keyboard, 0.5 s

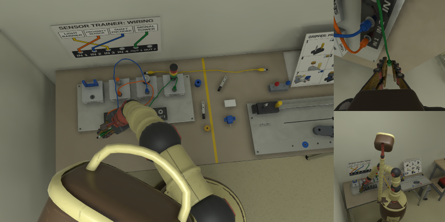R -281 1399 278, -53 83 -16, 52 17 -84, 14. Camera 1485, 0 96 26, 100 0 0

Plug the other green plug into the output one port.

> d19 r65 s3 i18 q7 l6 x14
